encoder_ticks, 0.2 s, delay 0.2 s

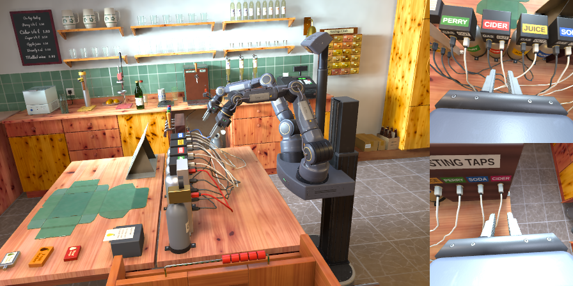R joints 52 23 27 72 -17 45 -31, 552 -551 257, 57 -9 -82, 0 -99 10, 25. L joints -79 60 -88 85 44 55 -7, 552 15 317, 56 -1 -83, -1 -100 1, 25. Torso joints 497. Base. Camera 685 1579 823, -9 -94 -33, -99 11 -5
2638,2315,2359,2867,1857,2559,1690,25,1146,2727,1045,3013,2550,2673,1968,25,497,0,0,2048

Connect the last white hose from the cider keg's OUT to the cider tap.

2665,2289,2372,2884,1888,2573,1667,25,1115,2719,1027,3028,2534,2684,1980,26,497,0,0,2048
